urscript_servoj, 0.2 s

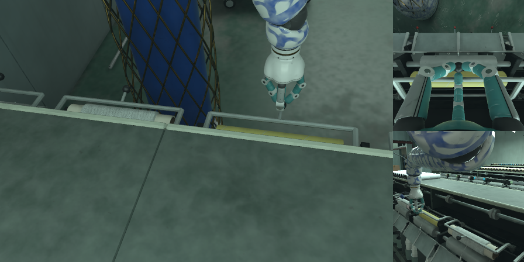R joints -29 28 -25 2 -6 -31 20, 420 529 1092, 1 0 -100, 50 87 1, 16, tips 0 -16 147, 14 8 147, -14 8 146. Torso joints 786. Camera 1060 565 1767, -59 -25 -77, -25 96 -12
servoj([-0.5096, 0.4824, -0.4437, 0.0297, -0.1033, -0.5354, 0.3428])
rq_move(227)
set_thumb([0.000, -0.016, 0.147])
set_index([0.014, 0.008, 0.147])
set_middle([-0.014, 0.008, 0.146])
set_torso([0.786])

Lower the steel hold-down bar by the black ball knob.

servoj([-0.4910, 0.4872, -0.4569, 0.0414, -0.0940, -0.5547, 0.3462])
rq_move(198)
set_thumb([0.000, -0.029, 0.146])
set_index([0.025, 0.014, 0.146])
set_middle([-0.025, 0.015, 0.146])
